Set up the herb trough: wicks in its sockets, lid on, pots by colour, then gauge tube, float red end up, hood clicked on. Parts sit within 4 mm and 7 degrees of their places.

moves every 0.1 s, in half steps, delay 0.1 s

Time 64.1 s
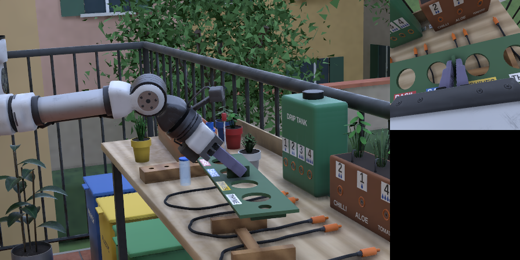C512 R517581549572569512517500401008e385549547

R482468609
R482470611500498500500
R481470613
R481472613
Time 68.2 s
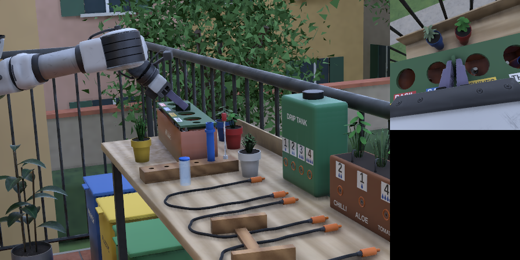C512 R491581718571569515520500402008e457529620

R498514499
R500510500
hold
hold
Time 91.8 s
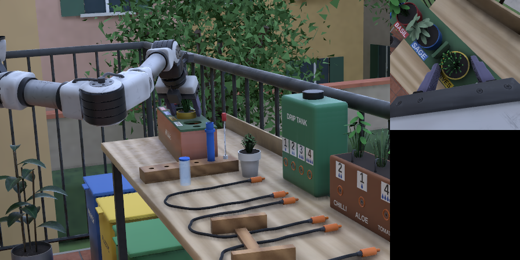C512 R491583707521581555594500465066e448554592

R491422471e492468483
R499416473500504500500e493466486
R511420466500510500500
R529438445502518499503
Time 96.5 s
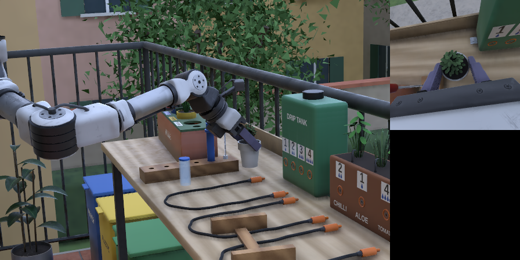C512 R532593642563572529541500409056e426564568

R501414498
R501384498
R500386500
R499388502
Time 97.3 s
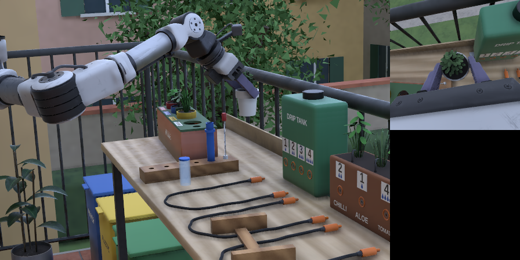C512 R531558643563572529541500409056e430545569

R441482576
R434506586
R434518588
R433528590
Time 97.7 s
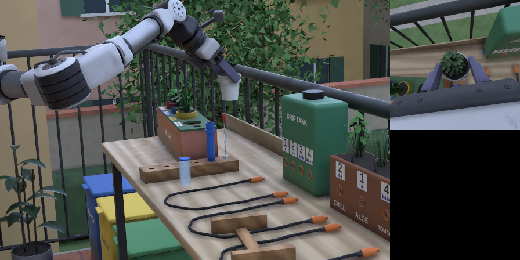C512 R520553658564572529541500409056e432540571

R434532588
R435538584
R438544579
R444552572
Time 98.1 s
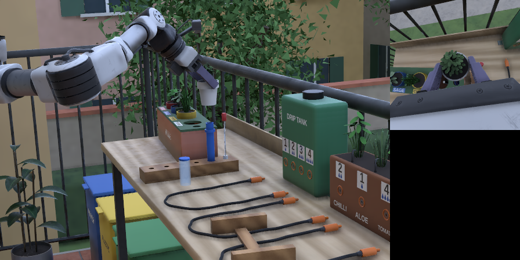C512 R507559675564572529541500409056e437539576

R453558562
R469562540
R487560517
R497558503
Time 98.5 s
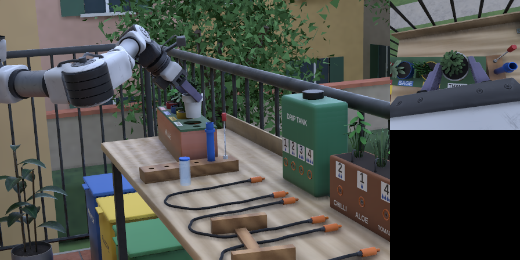C512 R497571688564572529541500409056e442542583

R500554500
R500544500
R500532500
R498516499
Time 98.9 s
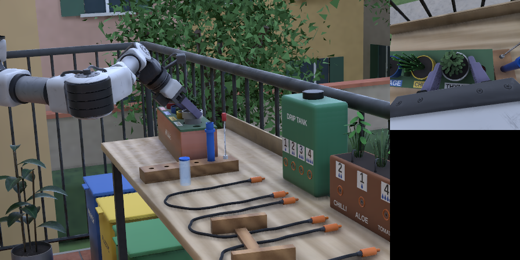C512 R497581688563572529541500409056e442549583

hold
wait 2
R500500500500500500510
hold
hold
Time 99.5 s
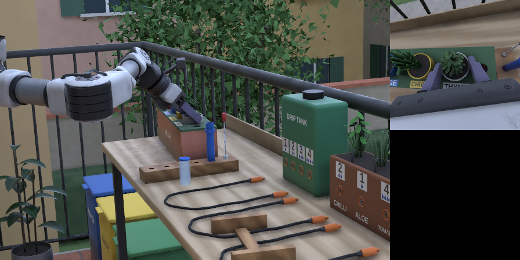C512 R497584688563572529541500409056e442550583

hold
hold
hold
R493490496
R480470489
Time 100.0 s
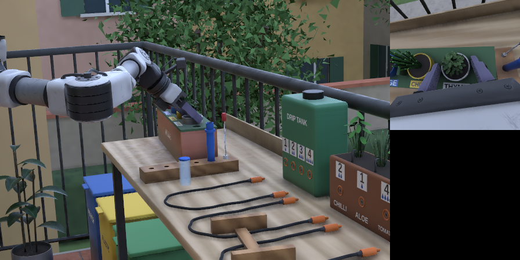C512 R497584688563572529541500409066e442550583

R471448484
R473432485
R487428478500504500492
R504430462499512502500
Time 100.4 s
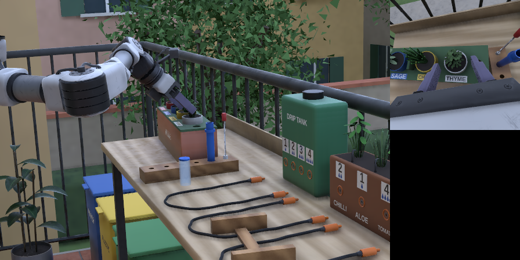C512 R492575685564572529541500409066e440545580

R520446437499522502479
R530468415499530502500
R535494406499532504475
R534514410499530504500
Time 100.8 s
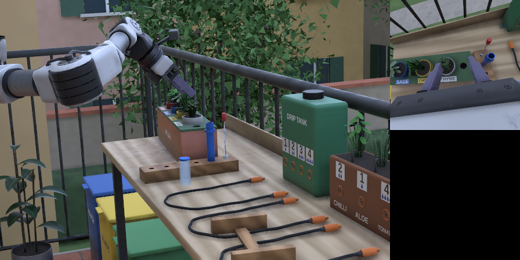C512 R495563674566572520529500404049e436539576

R529532421499526502500
R524546430500520500500
R515542448499514502500
R509524473
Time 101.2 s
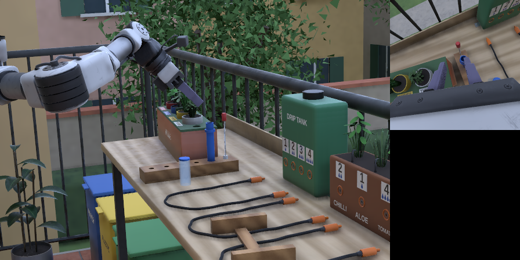C512 R501569658567573508511501401038e430542569

R502506494498502499497
R500500500498500499497
R500500500500500500500
R500500500
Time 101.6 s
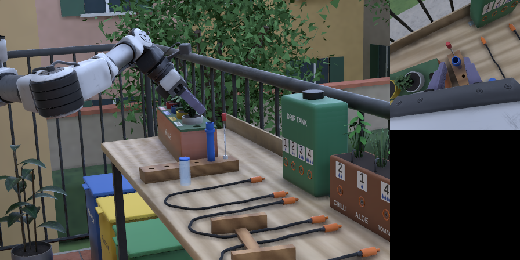C512 R502572654567574505508500400038e429544568

hold
hold
R520522503
R535542507
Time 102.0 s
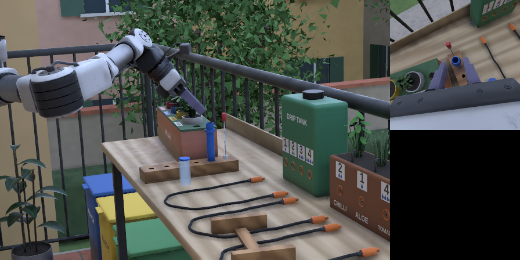C512 R502572654567574506508500400035e429544568

R535554507
R522546504
R508528500
hold
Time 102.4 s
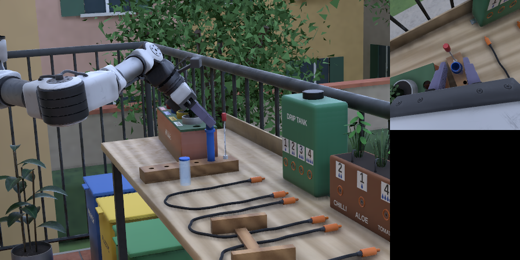C512 R508581655567574506508500400035e431548570

hold
R500500500500500500480
hold
hold
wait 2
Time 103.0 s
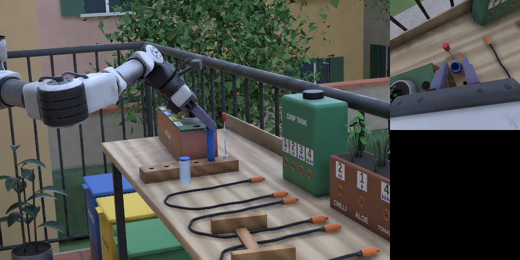C512 R508582655567574506508500400025e431549570

hold
hold
R500498500500500500495
hold
R500500500
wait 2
R500472500
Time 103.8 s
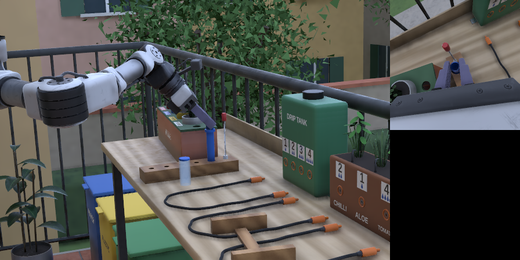C512 R508582655567574506508500400019e431549570

R500444500
R500422500
R499420504
R493412521500498500500
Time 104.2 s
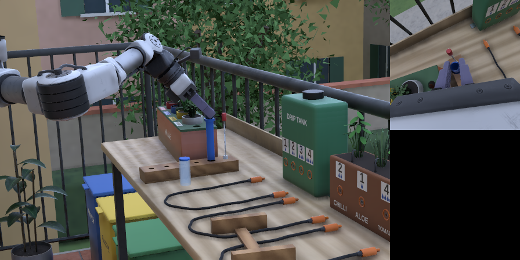C512 R508573655567574506508500400019e431545570

R483406543500494500500
R474402559498492499500
R472410567498490499500
R473448565500492500500
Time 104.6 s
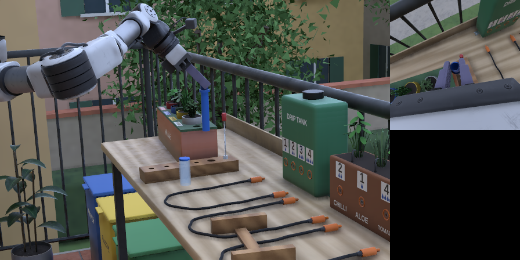C512 R505554662567574508512500401019e435534575

R477492558500494500500
R484528537500496500500
R493538521
R496528507
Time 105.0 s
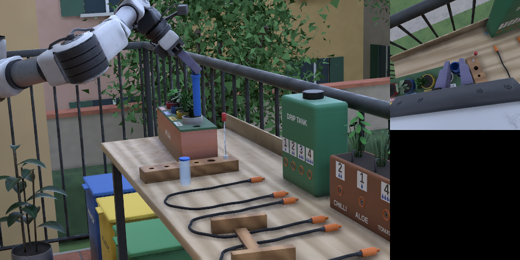C512 R500550674567574510516500401019e440529582

hold
hold
hold
R501504498
R500508500
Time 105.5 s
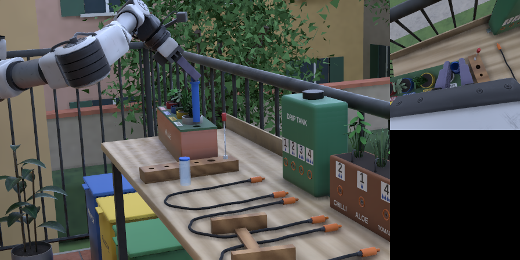C512 R500553675567574511516500401019e441531582

R498512499
R498512499
R500512500
R500512500
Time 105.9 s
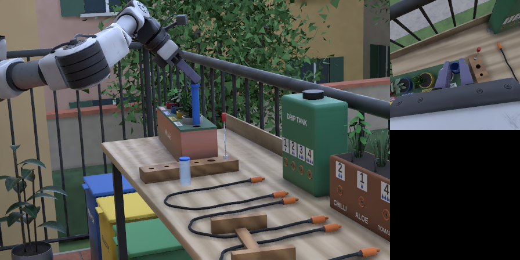C512 R500555675566574511516500401019e441532582

R499512502
R500512500
R500510500
hold
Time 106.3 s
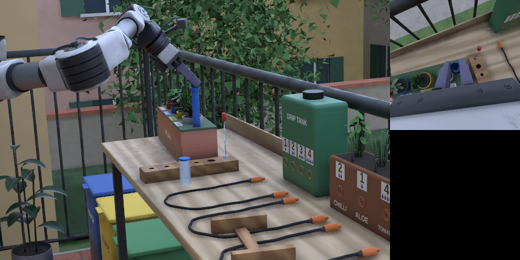C512 R500558675567574511516500401019e441533582

hold
hold
R500526500
R500554500
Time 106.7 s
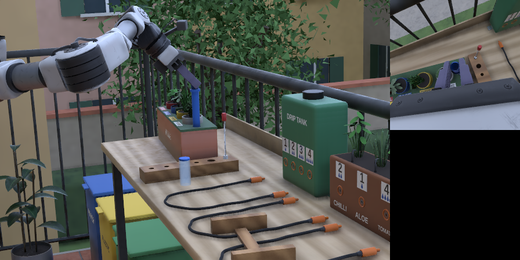C512 R500558675566574511516500401019e441534582

R499572502
R498570501
R498568501
R498562499
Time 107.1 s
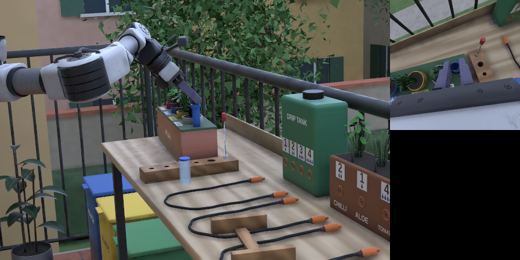C512 R500570675567574511516500401019e441540581

R499550502
R500532500
R500516500
R500506500502500501500
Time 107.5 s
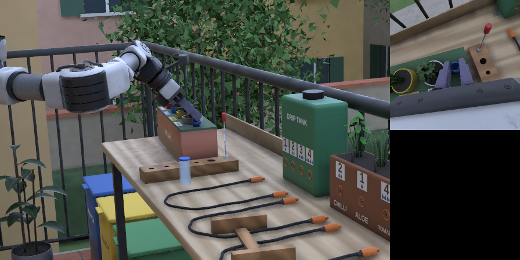C512 R500581675567574511516500401019e441545580

hold
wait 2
R500500500500500500510
R498500499500500500506
hold
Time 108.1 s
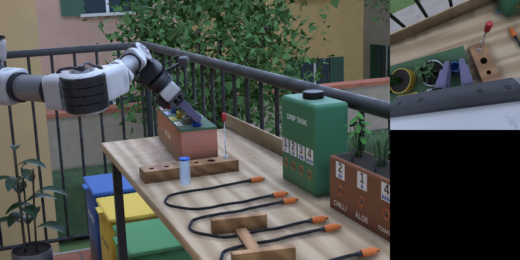C512 R500582675566574511516500401019e440546580

hold
hold
hold
R494488498
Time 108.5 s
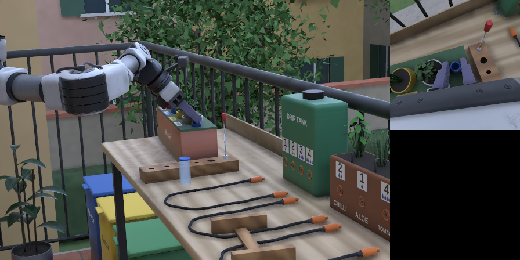C512 R499582675567574511516500401025e440546580

R480466497e495476495
R480446489e489462487
R500438477501502498500e486466484
R531444459501506498500
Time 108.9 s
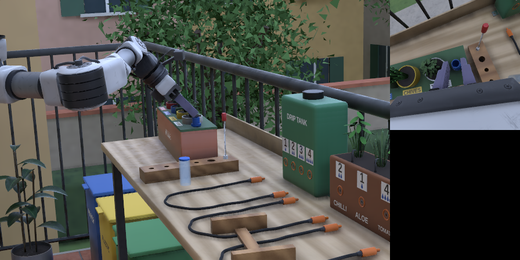C512 R497576674567574511516500401025e439542579

R559454439500510500500
R568474431500510500500
R562498437501508498500
R543514455501506498500
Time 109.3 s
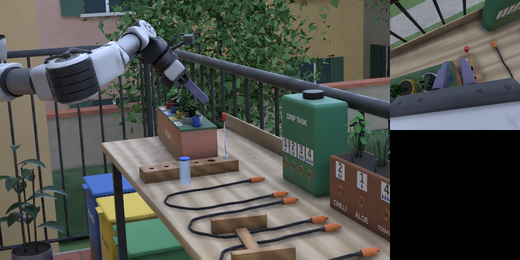C512 R506566663567573508511500401025e435538575

R522512479
R505502495
hold
hold
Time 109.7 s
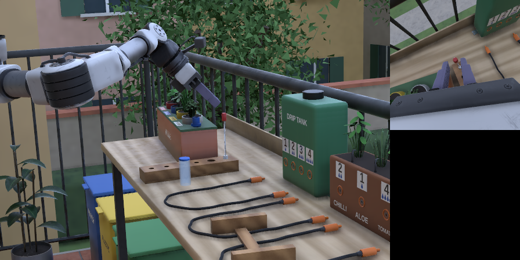C512 R511568657568573506509501400025e434540573

R518522503
R536542505
R536554505
R522544504
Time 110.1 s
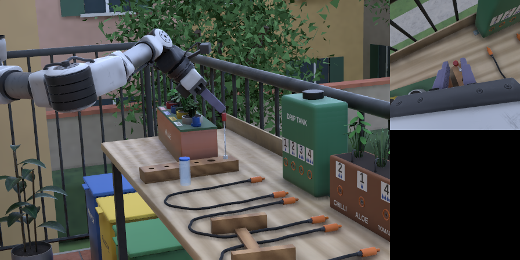C512 R516573658568573506509500400025e435542574

R508528502
hold
hold
R500498500500502500485
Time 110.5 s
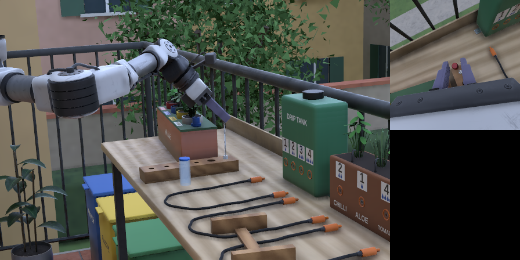C512 R518578658568573506509500400025e436546575

hold
hold
hold
hold
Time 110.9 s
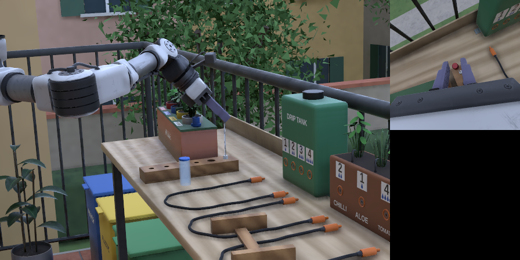C512 R518578658568573506508500400021e436546575

hold
R500500500498500499497
hold
hold
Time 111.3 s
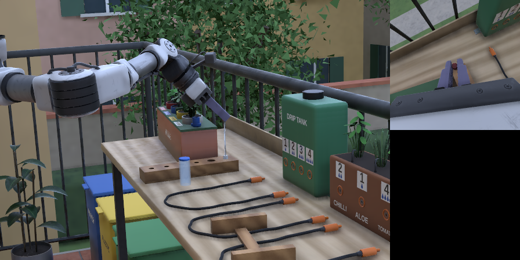C512 R518578658568573505508500400012e436545575

hold
R501474498
R500446500
R495424503500498500500
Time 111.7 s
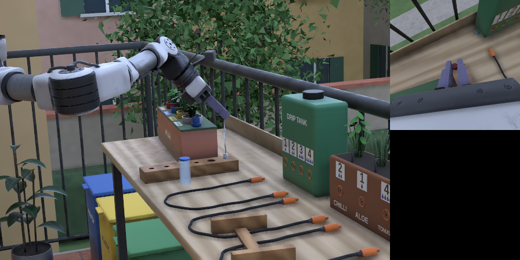C512 R518575658568573505508500400012e436545575

R492420508
R484408514500498500500
R473400524500496500500
R459404537500494500500
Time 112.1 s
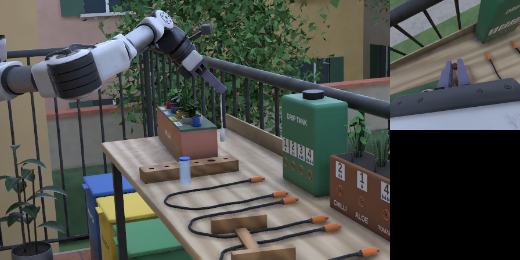C512 R515558660568573506509500400012e437536576

R451418547500492500500
R442438555500490500500
R440458557500492500500
R454488542500494500500
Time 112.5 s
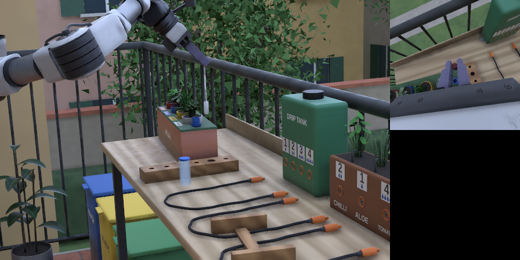C512 R505542670568573510515500401012e438526580

R475512525
R492518506
hold
R500502500
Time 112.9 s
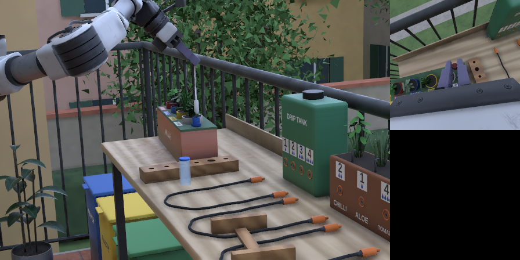C512 R500543675568573511517500401012e440525583

hold
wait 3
R500504500
R498508501
R497512503
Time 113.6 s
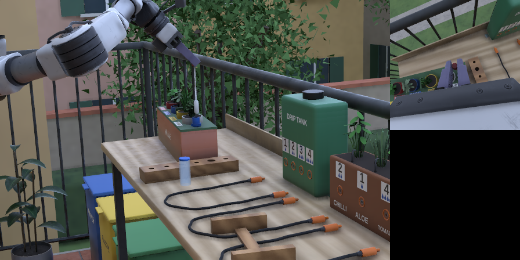C512 R500544675568573511517500401012e440525583

R497512503
R499514502
R500512500
R500512500
